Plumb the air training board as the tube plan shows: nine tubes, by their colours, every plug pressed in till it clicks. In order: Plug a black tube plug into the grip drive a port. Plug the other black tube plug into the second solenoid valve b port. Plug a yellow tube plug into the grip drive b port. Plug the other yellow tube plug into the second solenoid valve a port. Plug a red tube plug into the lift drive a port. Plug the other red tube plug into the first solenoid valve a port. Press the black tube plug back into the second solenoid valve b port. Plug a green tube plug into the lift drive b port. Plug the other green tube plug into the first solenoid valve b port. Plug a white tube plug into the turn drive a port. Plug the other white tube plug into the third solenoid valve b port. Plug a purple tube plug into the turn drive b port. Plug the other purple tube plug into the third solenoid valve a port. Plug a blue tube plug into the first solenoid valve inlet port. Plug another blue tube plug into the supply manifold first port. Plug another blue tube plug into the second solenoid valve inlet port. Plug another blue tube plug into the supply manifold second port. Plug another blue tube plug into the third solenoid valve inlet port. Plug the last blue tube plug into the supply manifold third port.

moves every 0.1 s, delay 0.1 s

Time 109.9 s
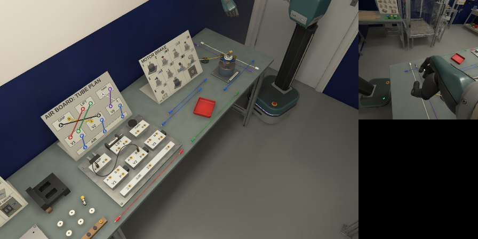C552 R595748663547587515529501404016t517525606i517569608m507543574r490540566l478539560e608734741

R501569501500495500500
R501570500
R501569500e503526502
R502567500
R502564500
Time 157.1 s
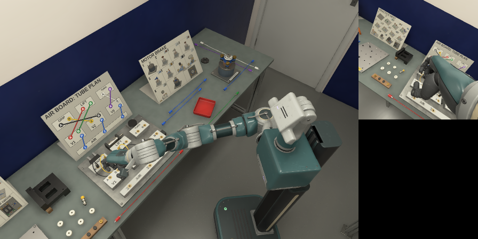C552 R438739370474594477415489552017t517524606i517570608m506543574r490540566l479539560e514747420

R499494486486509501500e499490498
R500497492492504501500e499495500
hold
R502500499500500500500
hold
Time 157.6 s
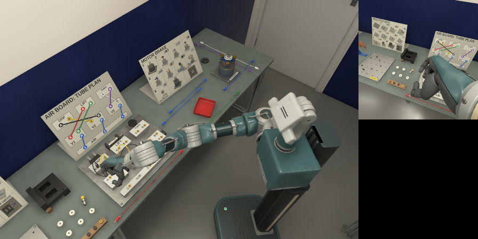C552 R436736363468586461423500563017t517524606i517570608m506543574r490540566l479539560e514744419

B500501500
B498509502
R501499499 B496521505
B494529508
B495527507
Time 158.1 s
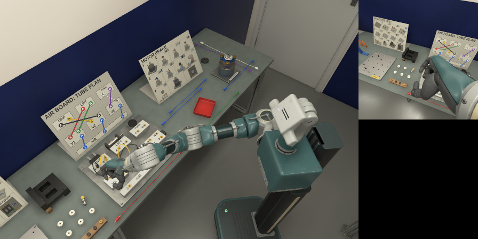C552 R438736358469587461422500563017t517524606i517570608m506543574r490540566l479539560e515744415

B497515504
hold
hold
hold
hold
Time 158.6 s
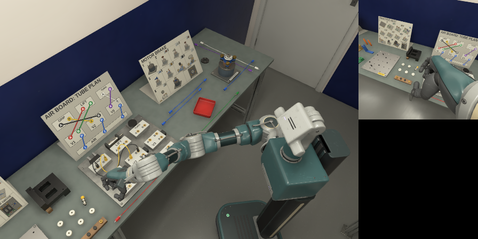C552 R440737350469587461422500562017t517524606i517570608m506543574r490540566l479539560e516744407

hold
hold
hold
hold
R501514500t499497500i499503500e499505508
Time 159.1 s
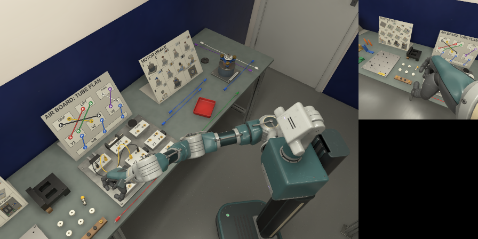C552 R440736350469587461421500562017t517524606i517570608m506543574r490540566l479539560e516744407

R502530499t498492501i499508500e500516513
R501545500t498492501i499508500e502527513
R501552499t499495501e504532510
R501556499t500498500
R502557500
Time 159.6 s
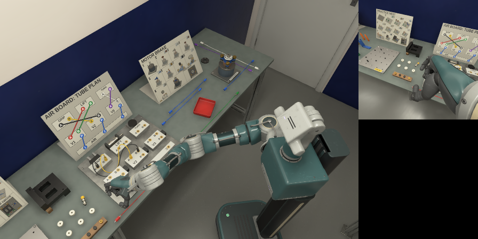C552 R440756350469587461422500562030t515516607i516578608m506543574r490540566l479539560e517753412

R502557500
R502557500
R502557499e511528506
R502557499e511525506
R501555500
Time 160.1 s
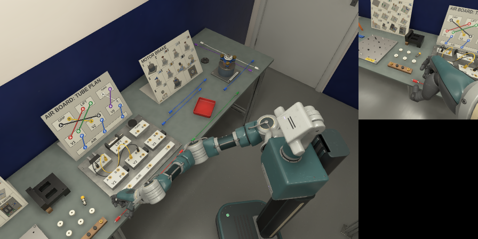C552 R440786350469587461421500562030t516516607i516578608m506543574r490540566l479539560e522771416

R501553500
R501545500
R502534499
R501517499
R501506499
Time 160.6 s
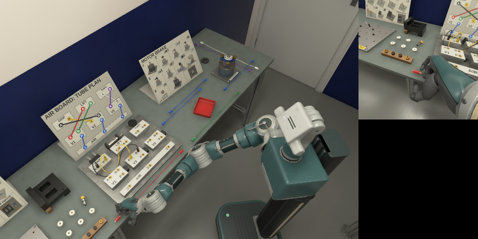C552 R440809350469587461421500562030t516516607i516578608m506543574r490540566l479539560e528781417

hold
hold
hold
R491507502
R481515505
R481521505500499500500
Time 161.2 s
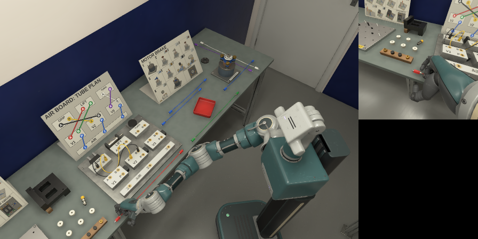C552 R438812350469587461422500562030t516516607i516578608m506543574r490540566l479539560e528781416

R489521503
R496518501e500500496
R500514500e500500497
R501507499
hold
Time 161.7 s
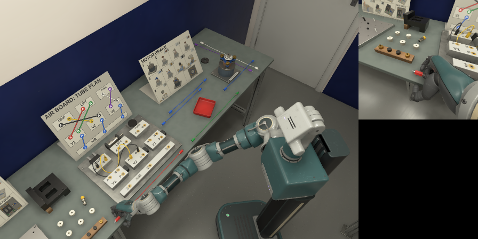C552 R433820352469586460421500561030t516516607i516578607m506543574r490540566l479539560e528781414

hold
Rt501503500i500497501
Rt501505499i500496501
Ri500496501
Rt500504500i500496501
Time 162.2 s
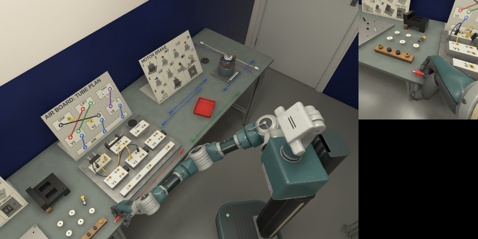C552 R433820352469586460421500561025t516519606i517575607m506543574r490540566l479539560e528781414

Rt500503500i500496501
Ri500496501
Ri500496501
Rt500501500i500496501
Rt501503500i500496501
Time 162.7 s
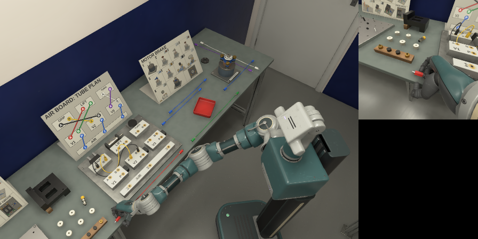C552 R433820352469586460421500561018t516523606i517569607m506543574r490540566l479539560e528781414

Rt501504500i500496501
Ri500496501
Ri500498501
R502503499t500504499i500496499r500500499l500500499
Rt501510496i502491496m500500497r500500497l501500497
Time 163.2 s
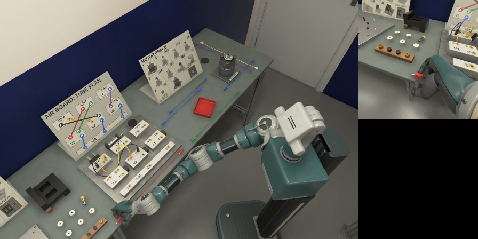C552 R433820352469586460421500561013t517526607i518565607m506543574r490540566l479539560e528781414

Rt502516493i503486493
Rt501516494i502488495m500500497r500500497l501501497
Rt502515494i501492497m500500497r500500497
Rt502515494i501493498m500500497l500500498
Rt502516493i501492498m500500497r500500497l500500498
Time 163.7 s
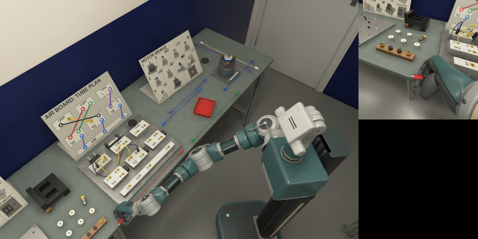C552 R434821351470587460421500561003t518531606i519554603m506543569r490540561l479540556e528781413

Rt502517492i502491497m500500497l500500498
Rt502517491i502490496m500500497r500501497l500501498
Ri501489495m500500497l500501498
Rt502518490m500501498r500501498l500501498
hold
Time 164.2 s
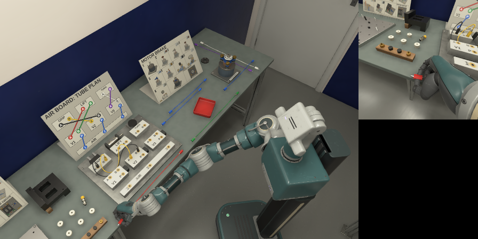C552 R434821350470586460421500561001t518532608i519554605m506543564r490541558l478541552e528781413

hold
R499501504i502489495m500501499r499501499l500501499
R499499504
R499496503
R499492503
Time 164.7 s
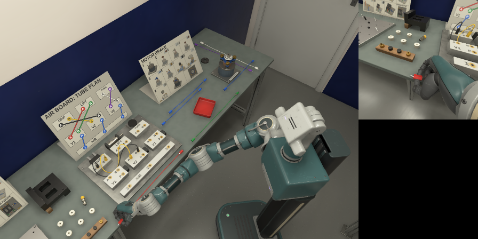C552 R433820351470587460421500561002t518532608i520554606m506545563r490542556l478542551e528781413

R499488503
R499486503
R501485501t502516491i502491495r500501499
R502480499t501511494i500495498
R501472499t501509494i501496498
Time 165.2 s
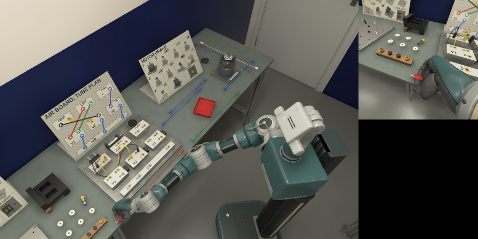C552 R433815352470587460421500561002t517533608i519554606m506545563r490543556l478542551e527780415

R501464499i501495498
R501454499501499501500t501509495e489481502
R501447499503497501500
R501446499507493502500
R501450498511489503500
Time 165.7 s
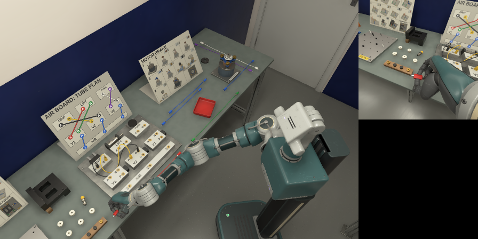C552 R433793352470587462419498559002t517533608i519555607m506545563r490543555l478542551e523772416

R501456498513487504500
R501461497514487504500
R501465498514487504500e492476503
R501464497514486504500
R502464498513486504500
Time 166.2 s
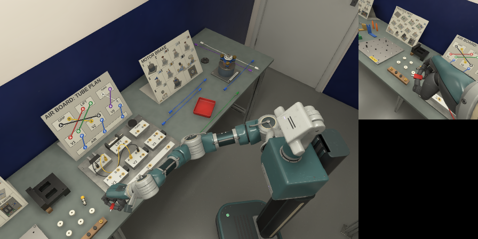C552 R433772351470593477409480536002t517533608i519555607m506545563r490543555l478542551e518761417

R502464497513486504500
R502464498514486505500t500508496i501493496
R501463498514486505500
R502464498513486504500
R502465498513487504500
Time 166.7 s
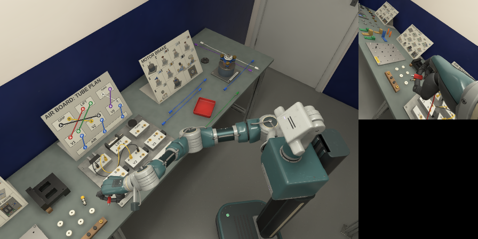C552 R433753351467594492406467506002t517533608i519555606m506545563r490543555l478542551e516749419

R502465498514487504500e498474501
R502464498514486504500
R502464498514486505500
R502465498513486505500
R503465498513486504500
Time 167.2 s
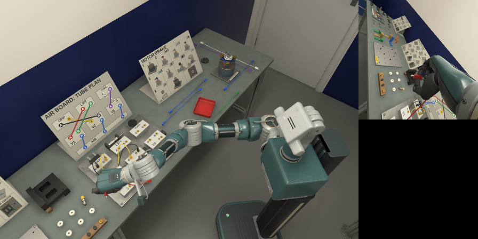C552 R433735351460591507411463474002t517533608i519555606m506545563r490543555l478542551e514736419

R503464498513486504500
R504465498514487504500
R507467499514487505500
R512470500514486505500
R519473501514486504500
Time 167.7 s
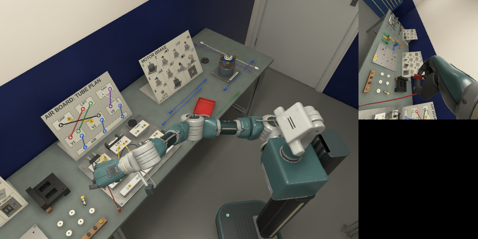C552 R434717351450585517424467445002t517533608i519555606m506545563r490543555l478542551e515725418

R528476503513486504500e501486514
R536480504513486504500e501489519
R546485506513487504500e501494522
R553490506513488504500t501510495i502491495e502497524
R557495507512488503500t501512494i502490494
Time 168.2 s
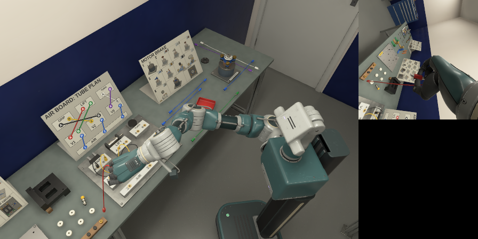C552 R451707354439576523442478421002t517533608i519555606m506545563r490543555l478542551e516719426

R558498507511489502500t501513493i502489493
R559500508510490502500t502515492i501488493
R559501507510491502500t503516491i501487493
R558501507510491502500t503517491
R554501507509492502500
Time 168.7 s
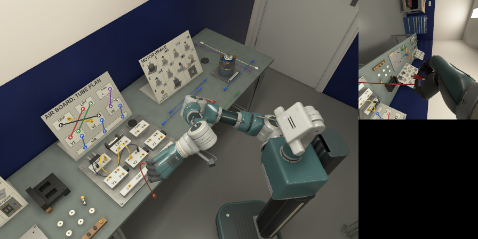C552 R480706359430567525460491409002t517533608i519554605m506545563r490543555l478542551e517718437

R545500506507493501500e504490508
R533500504505495501500
R518500502503498500500
hold
Rt502515492i502489494
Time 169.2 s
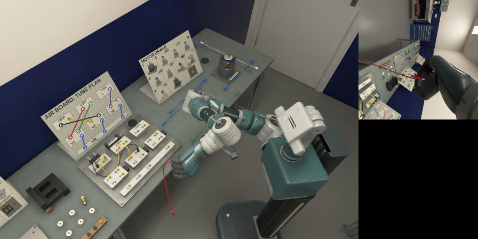C552 R497706362426562524469500405002t517533608i519554605m506545563r490543555l478542551e519714441

Rt501510495i501493496
Rt501508496i501494497
hold
R502499498
R503500498
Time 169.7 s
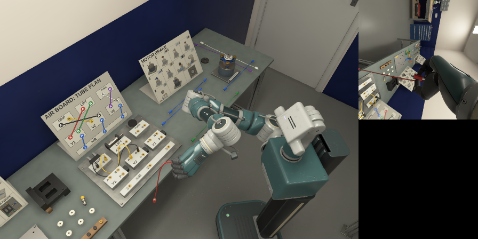C552 R497706361426563524469500405002t517532608i519554606m506545563r490543555l478542551e519714441

hold
R502500499
hold
hold
hold
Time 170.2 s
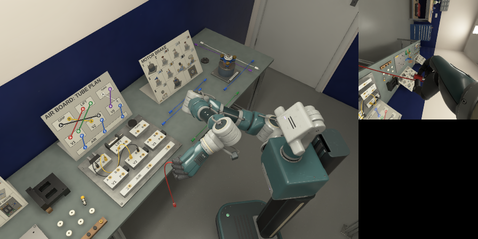C552 R497706361426563524469500405002t517532608i519554606m506545563r490543555l478542551e519713440

hold
hold
hold
hold
hold
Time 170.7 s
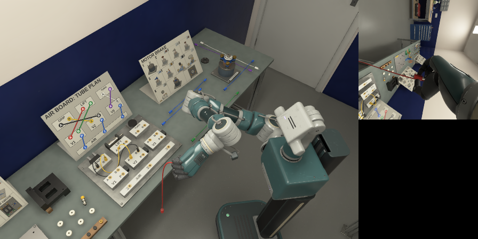C552 R497706361426563524469500405002t517532608i519554606m506545563r490543555l478542551e519713440

hold
hold
hold
hold
hold
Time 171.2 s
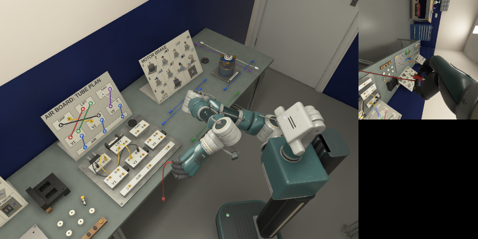C552 R497706361426563524469500405002t517532608i519554606m506545563r490543555l478542551e519713440

hold
B500499500
B497493500
B491481500
B485470500
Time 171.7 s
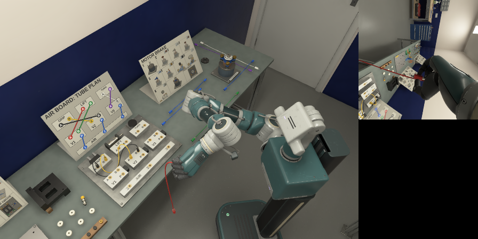C552 R497707362426563524469500405002t517532608i519554606m506545563r490543555l478542551e519713441

B483466499
B486471499
B493484500
hold
hold
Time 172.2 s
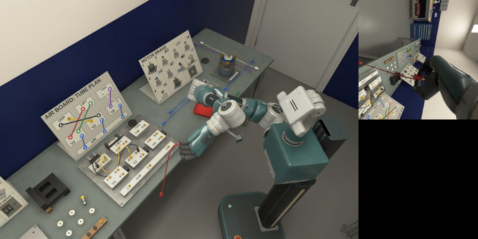C552 R503706379426563524468499405002t517532608i519554606m506545563r490543555l478542551e524713456

hold
hold
hold
hold
hold
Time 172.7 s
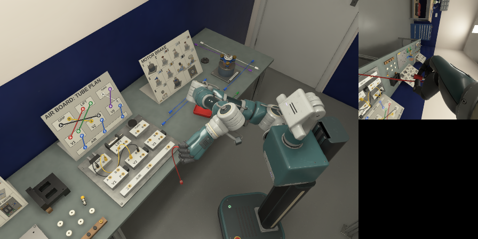C552 R502706376426563524469500405002t517532608i519554606m506545563r490543555l478542551e524713455

hold
hold
hold
hold
hold
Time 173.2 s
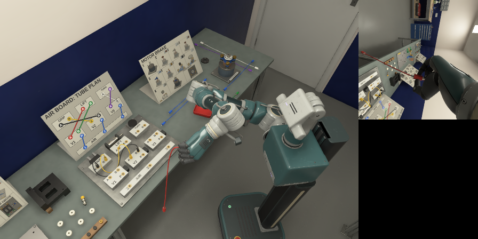C552 R502706376426563524469500405002t517532608i519554606m506545563r490543555l478542551e524713455

hold
hold
hold
hold
hold
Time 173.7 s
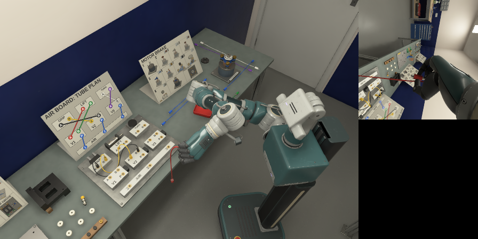C552 R502706376426563524469500405002t517532608i519554606m506545563r490543555l478542551e524713455

hold
hold
R502513499500499501500
R502529499500498501500
R502543500501497501500
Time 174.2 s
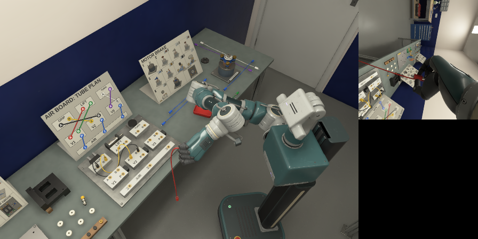C552 R502710376425562524470500405002t517532608i519554606m506545563r490543555l478542551e524715456

R502550500501497501500
R502554500500496501500
R503555499500496501500
R503555500501496502500
R502555500501496502500
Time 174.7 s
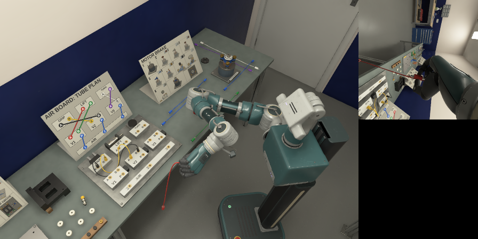C552 R503736376423561519475500403002t517532608i519554606m506545563r490543555l478542551e523732463

R499555503500496502500
R495555506500496501500e514534524
R490553510501496501500e517530529
R484549514501497501500e520528531
R478545519500497501500e524523534
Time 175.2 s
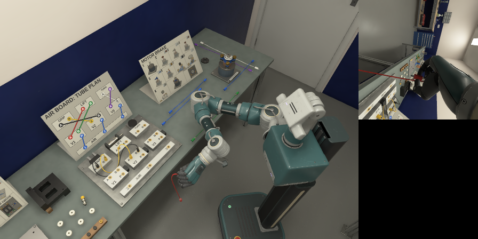C552 R499764380420559514482500402002t517532608i519554605m506545563r490543555l478542551e528750474

R472539523500497501500
R467531528t502509495
R463524530500499501500t502511494i501492496
R460516532500499501500t501510495i501493497
R459512533t501509496i501494498
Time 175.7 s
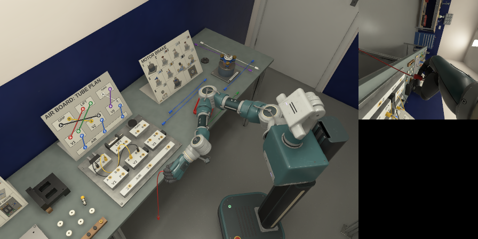C552 R483782393419558512485500401002t517532608i519554605m506545563r490543555l478542551e540757490

R459507533t501510495i501493497
R459505533t501509496i501494497
R458504533
R458505534e502486506
R458505533
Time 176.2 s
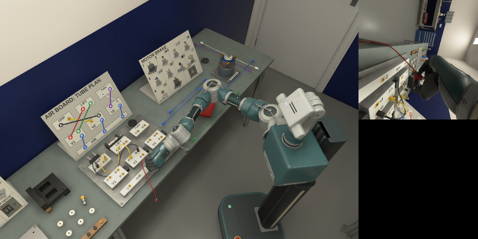C552 R460786411419558511486500401002t517532608i519554606m506545563r490543555l478542551e546753497

R458504533
R459505533
R459505533
R458504533e488490489
R458504533e487504485
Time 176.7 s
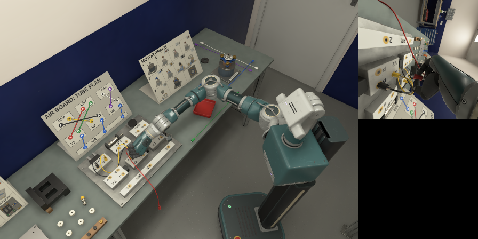C552 R438789428419558511486500401002t517532608i519554606m506545563r490543555l478542551e543746497

R460506532e488518482
R464511529t502511494i501495499
R474516521t502513493i501493498
R485519513t502514491i502492496
R495513505t502513492i502492496
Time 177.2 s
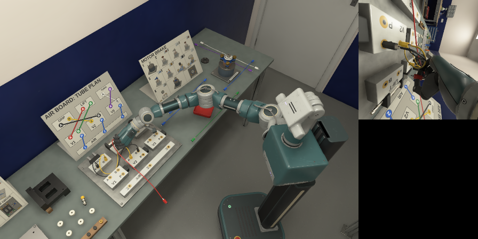C552 R419795443419558511486499401002t517533608i519555607m506545563r490543555l478542551e537753487

R500504501t501510495i500494498
hold
hold
hold
hold
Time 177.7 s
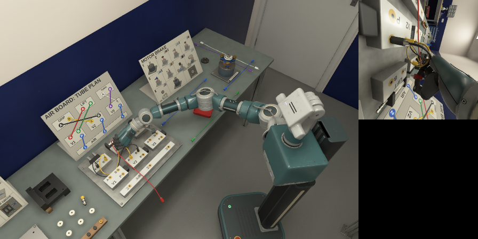C552 R418797444419558511486500401002t517533608i519556608m506545563r490543555l478542551e536756485

hold
hold
hold
R501498498
hold
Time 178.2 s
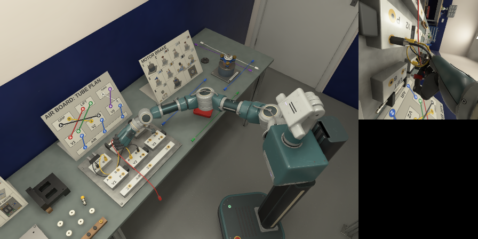C552 R418797444419558511486500401002t517533608i519555608m506545563r490543555l478542551e536756485

hold
hold
hold
hold
hold
